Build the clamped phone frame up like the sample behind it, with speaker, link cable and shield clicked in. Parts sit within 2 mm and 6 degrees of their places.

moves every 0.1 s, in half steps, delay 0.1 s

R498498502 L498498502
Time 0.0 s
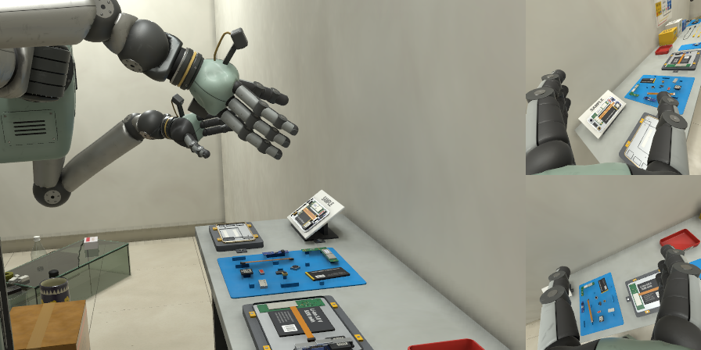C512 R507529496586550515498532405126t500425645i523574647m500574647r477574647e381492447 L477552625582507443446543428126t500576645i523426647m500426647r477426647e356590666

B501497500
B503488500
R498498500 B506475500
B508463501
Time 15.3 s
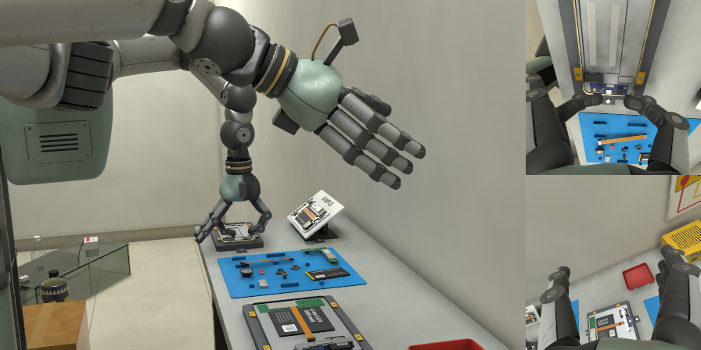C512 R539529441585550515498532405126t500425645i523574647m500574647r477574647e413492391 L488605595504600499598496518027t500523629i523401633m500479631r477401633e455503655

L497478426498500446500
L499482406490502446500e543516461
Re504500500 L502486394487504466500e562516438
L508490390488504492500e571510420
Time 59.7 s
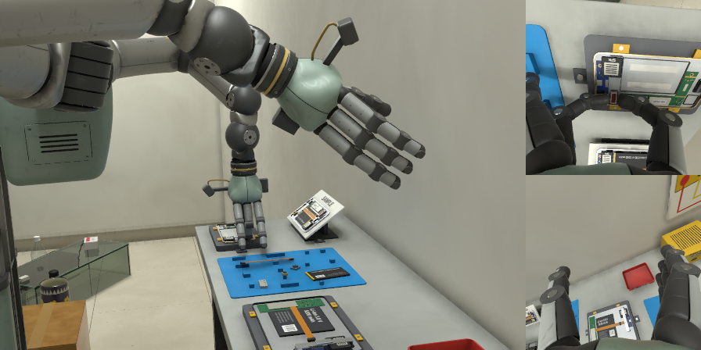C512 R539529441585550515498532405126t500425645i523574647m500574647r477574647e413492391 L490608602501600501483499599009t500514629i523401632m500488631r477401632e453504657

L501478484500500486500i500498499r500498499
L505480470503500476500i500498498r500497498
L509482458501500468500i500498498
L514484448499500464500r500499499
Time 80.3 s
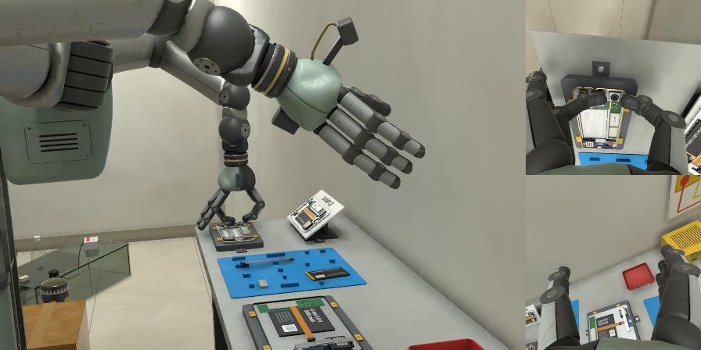C512 R539529442585550515498532405126t500425645i523574647m500574647r477574647e413492391 L485607631501600501598498518017t500518629i523407636m500484631r477405636e431500669

L513454472507514484500t500509500i500493495m500490500r500496496
L526448443511526472500t500511501i500495496m500489499r500496497
L539454417515538463500t500511501i500497497m500490500r500495495e537476481
L549464402517548459500e559482470
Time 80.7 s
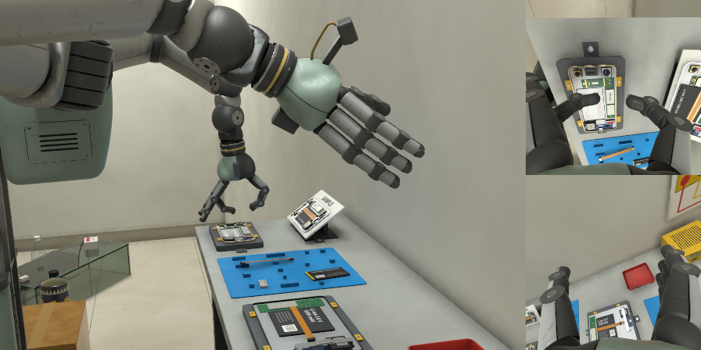C512 R539528442585550515498532405126t500425645i523574647m500574647r477574647e413492391 L489598623516599506599484504037t500528630i523399631m500473631r477401633e431497668

L554476396515552463500i500497498e571494462
L556484392511552468500t500502499i500497498r500496496e576500457
L556490394509552478500r500496496e578502449
L556494394508552486500i500499499e576500443
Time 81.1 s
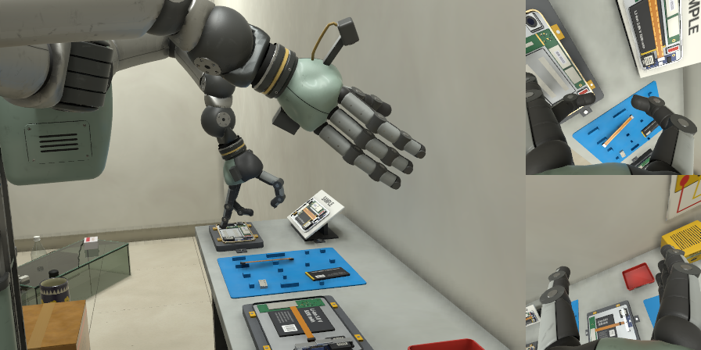C512 R539529441585550515498532405126t500425645i523574647m500574647r477574647e413492391 L502593600543590505585461465047t500533629i523398630m500469631r477402633e446494660

L560498394510552494500e578498431
L560502394510552504500i500498498
L560504394511552516500r500496496
L560510396513550524500r500494494
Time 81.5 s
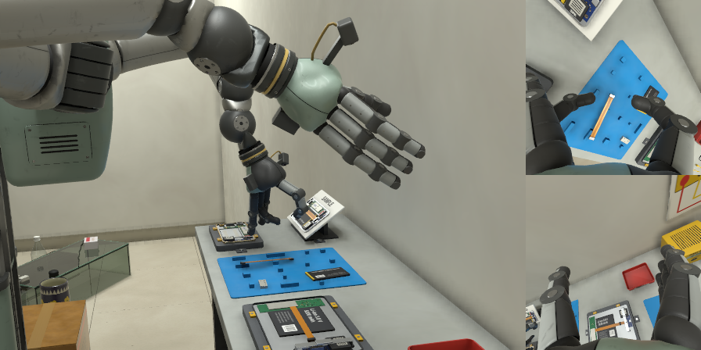C512 R539529441585550515498532405126t500425645i523574647m500574647r477574647e413492391 L515593576543590495565466432047t500533629i523399631m500468631r477402633e464494645

L560516400515550533500
L557524406515548539500
L547534420513540538500r500496496e557518350
L538544433511532536500e543530349
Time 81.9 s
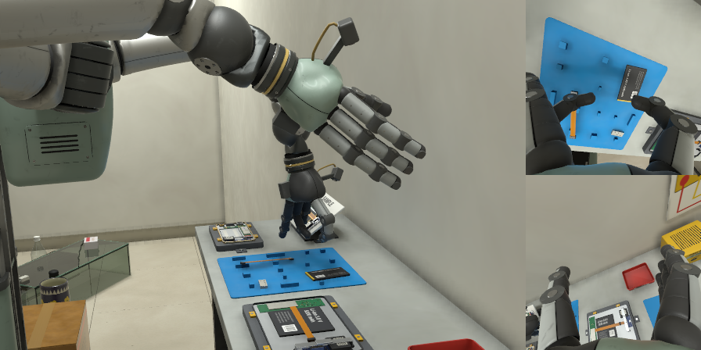C512 R539529441585550515498532405126t500425645i523574647m500574647r477574647e413492391 L528598554516599495541489410048t500533629i523399631m500468631r477401632e480495619

L524542457507520524500e524532387
L509534480504510510500e510530438
L502518498r500496496e505518482
L498506504e502504496
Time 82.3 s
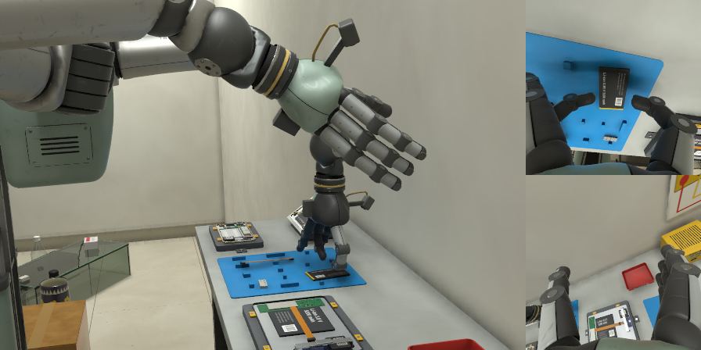C512 R540529441585550515498532405126t500425645i523574647m500574647r477574647e413493391 L532607546499600499529500404048t500533629i523399631m500468631r477402633e486501596

hold
Lr500496496
L500498500
L500502502
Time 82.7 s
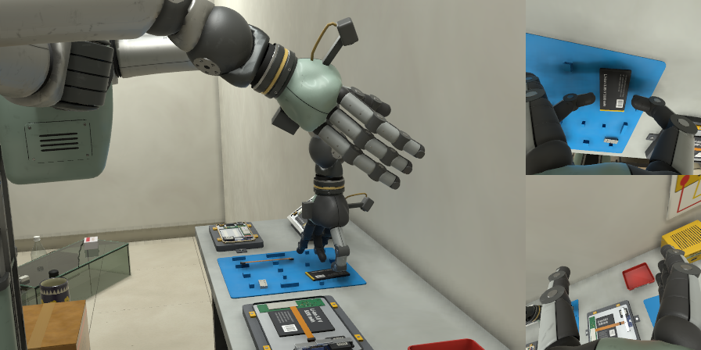C512 R539529442585550515498532405126t500425645i523574647m500574647r477574647e413492391 L532607546500600499530499405048t500533629i523399631m500468631r477402633e486501595

L498506502
L496508502r500496496
L496510502502500498500
L498510502
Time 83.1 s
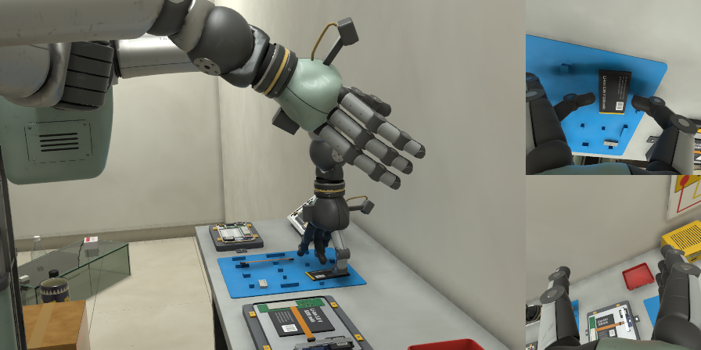C512 R539529441585550515498532405126t500425645i523574647m500574647r477574647e413492391 L532609546500600499530499405048t500533629i523399631m500468631r477402633e486502595

L498510500
L498506502r500496496
L498504502
hold
